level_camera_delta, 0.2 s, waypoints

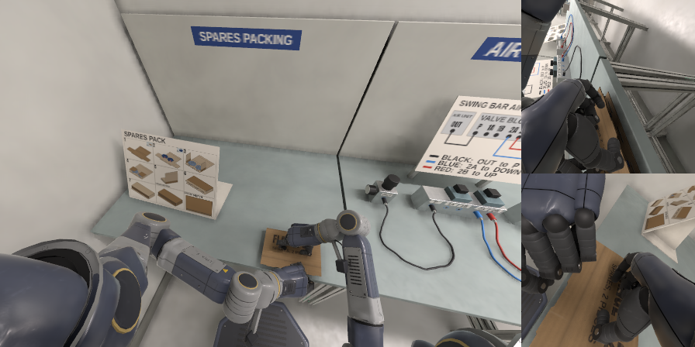R 111 629 202, -11 99 -7, -98 -10 19, 29, tips 16 17 107, 16 78 107, 6 44 74, -10 41 66, -21 39 60. L 95 616 128, 11 84 53, -98 1 19, 32, tips 16 -15 108, 16 -79 108, 6 -44 75, -10 -40 66, -22 -39 60. Base. Camera 657, 0 74 67, 100 0 0

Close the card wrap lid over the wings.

R500502500500500500501t499500500i500500500m500500500r500500499l500499499 L501501507500500500501t500500500i500500500m500501500r500500500l500500499 B500500500
